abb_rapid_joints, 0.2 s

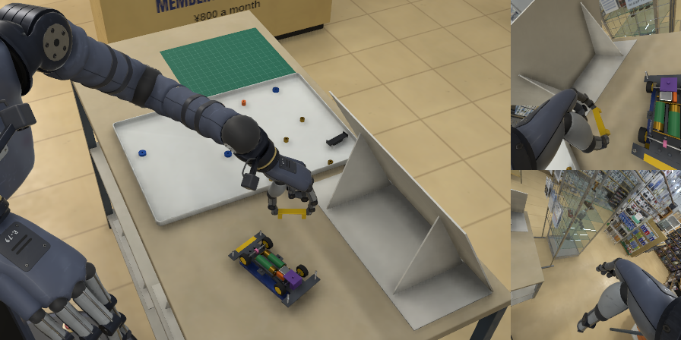R joints 112 52 -75 118 84 -97 65, 472 -189 468, 0 0 -100, 100 0 0, 96, tips 15 -12 123, 21 106 124, 4 106 125, -13 107 122, -28 104 102. L joints 6 44 -12 110 18 -76 48, 503 376 71, 0 0 -100, -91 -41 0, 36, tips 15 -12 124, 15 -81 125, 6 -45 63, -10 -42 56, -22 -41 51. Torso joints 735. Base. Camera 789 -418 1010, -30 65 -70, 91 42 0
T_ROB_R: MoveAbsJ [112.2,52.0,-74.9,118.2,83.6,-97.3,64.6], vmax, fine, tool0;
T_ROB_R: g_MoveTo 96.0;
T_ROB_R: Set_thumb [14.9,-12.1,123.1];
T_ROB_R: Set_index [21.1,105.7,124.2];
T_ROB_R: Set_middle [3.9,106.3,125.3];
T_ROB_R: Set_ring [-12.5,106.7,121.6];
T_ROB_R: Set_little [-28.1,104.4,102.2];
T_ROB_L: MoveAbsJ [5.6,43.8,-11.9,109.9,18.2,-75.9,47.6], vmax, fine, tool0;
T_ROB_L: g_MoveTo 35.9;
T_ROB_L: Set_thumb [15.2,-11.7,124.3];
T_ROB_L: Set_index [14.9,-80.8,125.5];
T_ROB_L: Set_middle [6.4,-44.5,63.2];
T_ROB_L: Set_ring [-9.8,-41.6,56.3];
T_ROB_L: Set_little [-21.9,-41.4,51.3];
Set_torso [735.4];
Set_base [0.0,0.0,0.0];

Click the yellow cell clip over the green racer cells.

T_ROB_R: MoveAbsJ [112.1,52.2,-74.9,118.1,83.6,-97.1,64.3], vmax, fine, tool0;
T_ROB_R: Set_thumb [14.9,-12.0,123.1];
T_ROB_L: MoveAbsJ [11.5,36.1,-15.9,113.0,7.3,-91.8,58.4], vmax, fine, tool0;
T_ROB_L: g_MoveTo 20.5;
T_ROB_L: Set_thumb [16.0,-24.1,123.3];
T_ROB_L: Set_index [15.8,-68.9,124.5];
T_ROB_L: Set_middle [6.4,-44.8,63.2];
T_ROB_L: Set_ring [-10.8,-43.6,55.3];
T_ROB_L: Set_little [-21.3,-40.7,51.8];
